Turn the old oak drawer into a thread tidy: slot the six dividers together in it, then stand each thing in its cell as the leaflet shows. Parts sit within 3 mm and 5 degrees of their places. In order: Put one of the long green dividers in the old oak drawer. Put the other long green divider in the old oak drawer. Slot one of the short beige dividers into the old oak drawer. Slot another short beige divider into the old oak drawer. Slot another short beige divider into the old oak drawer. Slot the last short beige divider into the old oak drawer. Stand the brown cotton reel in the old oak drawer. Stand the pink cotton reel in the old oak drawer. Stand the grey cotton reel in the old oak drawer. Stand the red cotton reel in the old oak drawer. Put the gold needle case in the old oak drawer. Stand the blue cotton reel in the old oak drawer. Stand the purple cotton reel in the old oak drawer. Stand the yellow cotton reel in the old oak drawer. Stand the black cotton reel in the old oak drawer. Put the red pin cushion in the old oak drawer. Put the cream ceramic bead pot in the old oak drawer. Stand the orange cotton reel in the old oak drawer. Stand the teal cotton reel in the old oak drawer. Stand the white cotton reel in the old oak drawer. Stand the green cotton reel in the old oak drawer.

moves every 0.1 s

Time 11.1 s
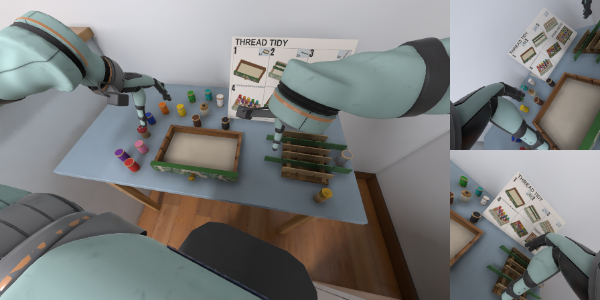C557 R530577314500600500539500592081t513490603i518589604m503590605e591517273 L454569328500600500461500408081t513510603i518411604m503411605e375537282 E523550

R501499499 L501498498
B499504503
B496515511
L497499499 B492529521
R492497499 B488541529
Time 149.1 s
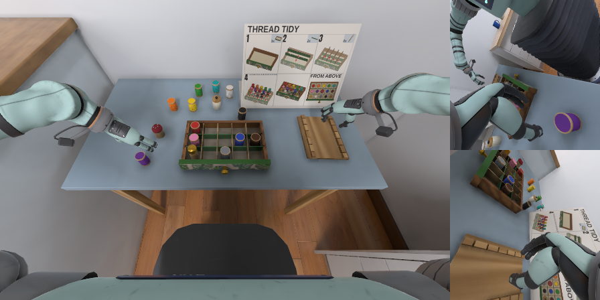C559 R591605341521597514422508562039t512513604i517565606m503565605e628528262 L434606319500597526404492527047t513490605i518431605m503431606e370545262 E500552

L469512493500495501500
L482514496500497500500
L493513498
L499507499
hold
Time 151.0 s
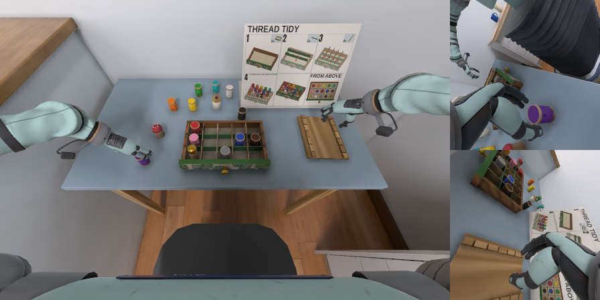C559 R591605341521597514422508562039t512513604i517565606m503565605e627528262 L429618318498597526403492523046t513490605i518431605m503432606e369548259 E500552

L500509498t500495500i500505500m500506500
L500504498t500495500i500505500m500506500
L500500499t500496500i500505500m500506500
Lt500496500i500506500m500506500
Lt499495500i500506500m500506500
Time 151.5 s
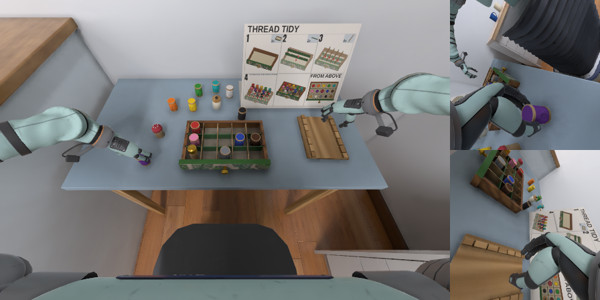C559 R591605341521597514422508562039t512513604i517565606m503565605e628528262 L429621318498597526403491523031t513484605i518439606m504441606e369550259 E500552

Lt499500500i500506500m500501500
Lt500496499i500502499m500501499
Lt501491498i499503499m500502499
L500498499t501489498i499503499m500503499
L500491499t501490498i499506499m500504499
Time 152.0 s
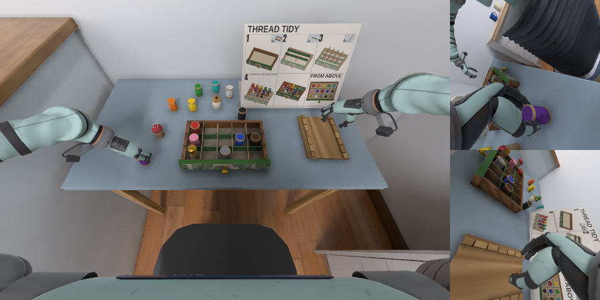C559 R591605341521597514422508562039t512513604i517565606m503565605e628528262 L429621318498597526403491523028t513483605i518441605m503442606e369550259 E500552

L500481499
L500468499
L502458499500501500500
L512457503500503500500
L524461507500506499500
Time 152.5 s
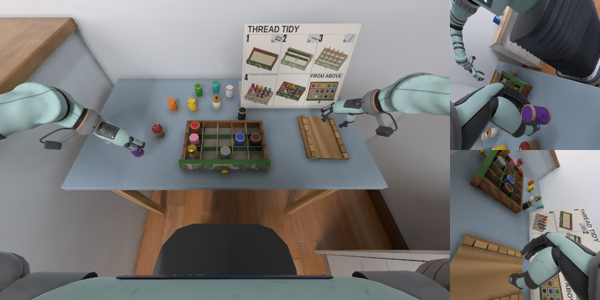C559 R591605341521597514422508562039t512513604i517565606m503565605e628528262 L431604319498597526404491525028t513482604i517441606m503442606e369542258 E500552

L538476511500510499500
L548491514500513500500
L551498516500515500500e527521550
L552499515500515500500e532516549
L552499514501514500500e537515546
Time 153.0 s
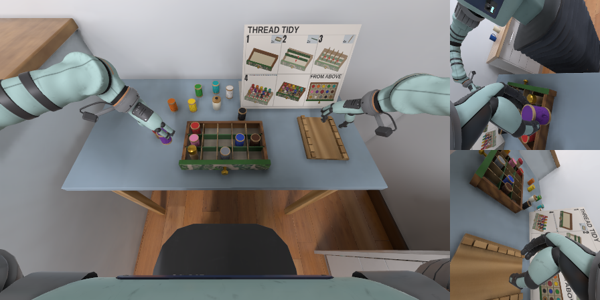C559 R591605341521597514422508562039t512513604i517565606m503565605e627528262 L456598326504597525413492548028t513482604i517441606m503442606e381551281 E500552

L552499514501514499500e541513543
L551499514501514499500
L549503514501513500500
L538513511500510500500
L525524507500507499500
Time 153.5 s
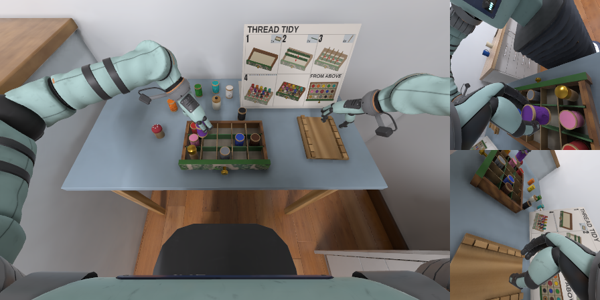C559 R591605341521597514422508562039t512513604i517565606m503565605e627528262 L483601334510597523427492568028t513482604i517441606m503442606e404557301 E500552

L511524503501503499500
L501518499
L498509498
hold
hold
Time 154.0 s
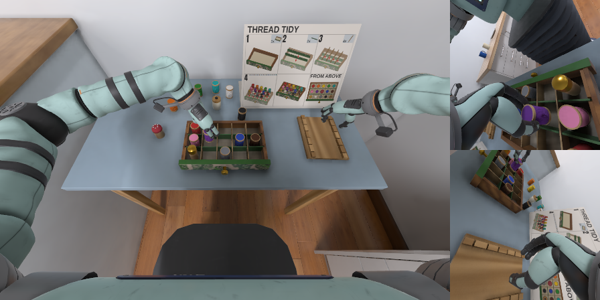C559 R591605341521597514422508562039t512513604i517565606m503565605e627528262 L486609335511597523429492570028t513482604i517441606m503442606e408562302 E500552

hold
hold
hold
Lt499491499
hold
hold
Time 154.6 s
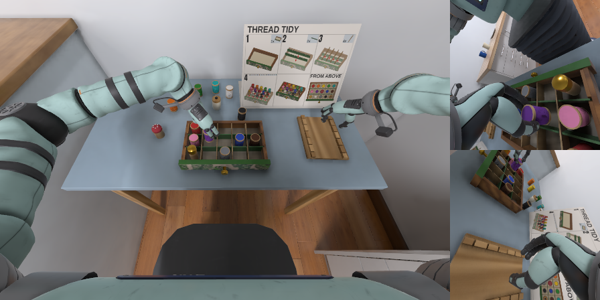C559 R591605341521597514422508562039t512513604i517565606m503565605e627528262 L486609335511597523429492570028t512483605i517441606m503442606e407562301 E500552

L498499499
hold
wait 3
Lt501491498
hold
hold
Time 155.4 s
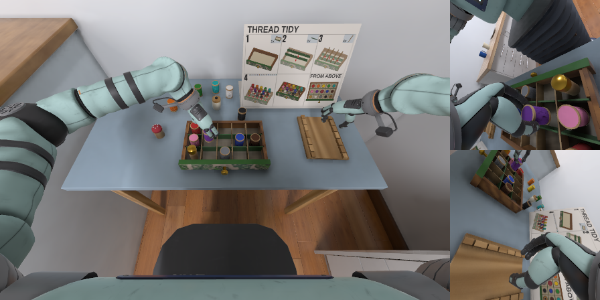C559 R591605341521597514422508562039t512513604i517565606m503565605e627528262 L486610335511597523429492570028t512483605i517441606m503442606e407562301 E500552

L499504498
L500511497
L500514497
L499515498
L499512498500500500500
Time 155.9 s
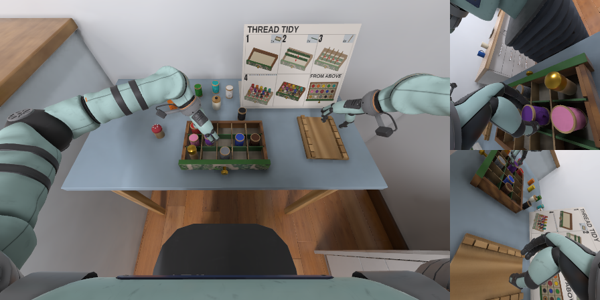C559 R591605341521597514422508562039t512513604i517565606m503565605e627528262 L486616335511597523429492570028t512483605i517441606m503442606e408566301 E500552

L499508498t501493499i500504499m500503499
L499504499t500498500i500502500m500501500
L499502499t500501500i500499500m500499500
Lt500501500i500499500m500498500
Lt500502500i500498500m500498500
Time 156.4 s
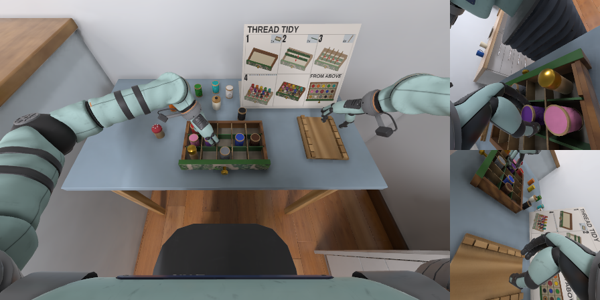C559 R591605341521597514422508562039t512513604i517565606m503565605e627528262 L486619334511597523429492570031t512484605i517440606m503441606e408568300 E500552

Lt500502500i500497500m500497500
L499497499t500505500i500493500m500493500
L499491499t500506500i500493500m500492500
L499484499t500503500
L499476499
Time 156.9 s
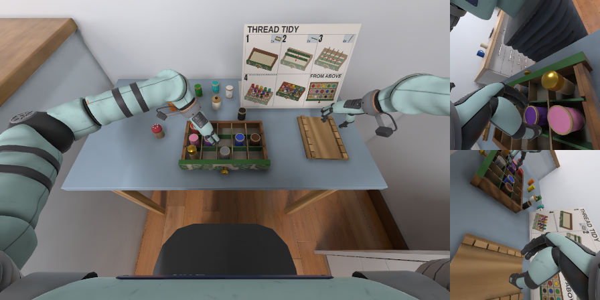C559 R591605341521597514422508562039t512513604i517565606m503565605e627528262 L486616334511597523429492570045t512490605i518433606m503433606e407566300 E500552

L499470499t501499500
L500474499500500499500
L500482499
L499490499
hold
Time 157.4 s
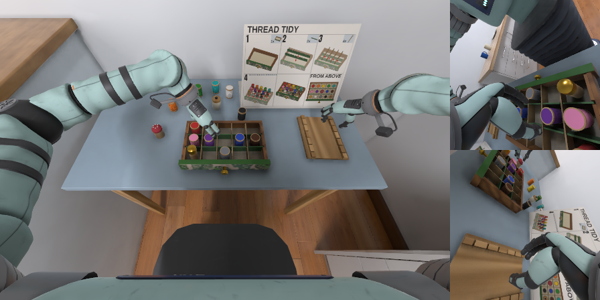C559 R591605341521597514422508562039t512513604i517565606m503565605e627528262 L486605334512597523429492570044t513489605i518432606m503432606e406560301 E500552

hold
B501501500
B508505500
B521511500
B534517500
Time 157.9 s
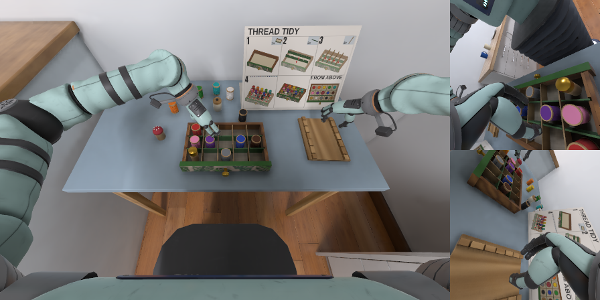C558 R590605342520597515422507562039t512513604i517565606m503565605e626528265 L485604336512596524429491570044t513489605i518432606m503432606e405561304 E500552

B542522500
B543523500
B539520499
B529515499
B515508500
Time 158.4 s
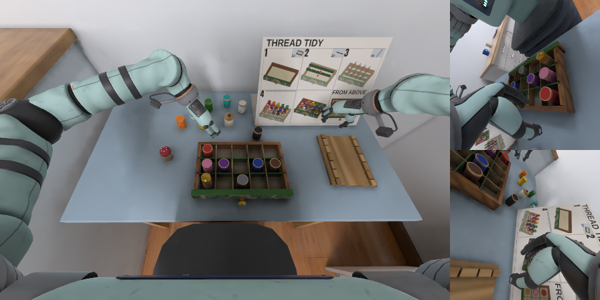C559 R591605340521597514422509562039t512513604i517565606m503565605e629527258 L486605333512597522429493570044t513489605i518432606m503432606e408560298 E500552

hold
hold
hold
hold
hold
